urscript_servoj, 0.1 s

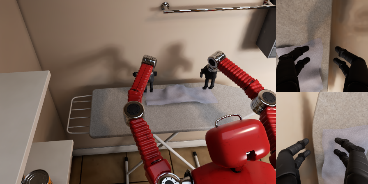R joints 111 11 -87 45 83 -86 -144, 772 -126 940, 31 -1 -95, -95 3 -31, 69, tips 19 -43 147, 18 43 147, -18 42 147, -18 -43 147. L joints 112 22 -88 46 -94 84 22, 781 239 938, 31 -1 -95, 95 -4 31, 69, tips 19 42 147, 18 -43 147, -18 -43 147, -18 42 147. Torso joints 271. Camera -333 380 1944, 72 -5 -69, -8 -100 -1
servoj([1.9448, 0.1909, -1.5186, 0.7791, 1.4549, -1.5031, -2.5201]) # right
rq_move(115) # right
set_thumb([0.019, -0.043, 0.147]) # right
set_index([0.018, 0.043, 0.147]) # right
set_middle([-0.018, 0.042, 0.147]) # right
set_ring([-0.018, -0.043, 0.147]) # right
servoj([1.9471, 0.3852, -1.5388, 0.8030, -1.6334, 1.4703, 0.3815]) # left
rq_move(115) # left
set_thumb([0.019, 0.042, 0.147]) # left
set_index([0.018, -0.043, 0.147]) # left
set_middle([-0.018, -0.043, 0.147]) # left
set_ring([-0.018, 0.042, 0.147]) # left
set_torso([0.271])

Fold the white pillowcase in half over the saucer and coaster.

servoj([1.9384, 0.1793, -1.5186, 0.7548, 1.4522, -1.4963, -2.5325]) # right
rq_move(131) # right
set_thumb([0.019, -0.037, 0.147]) # right
set_index([0.018, 0.038, 0.147]) # right
set_middle([-0.018, 0.036, 0.147]) # right
set_ring([-0.018, -0.038, 0.147]) # right
servoj([1.9422, 0.3648, -1.5390, 0.7681, -1.6339, 1.4650, 0.3668]) # left
rq_move(133) # left
set_thumb([0.019, 0.036, 0.147]) # left
set_index([0.018, -0.037, 0.147]) # left
set_middle([-0.018, -0.037, 0.147]) # left
set_ring([-0.018, 0.036, 0.147]) # left
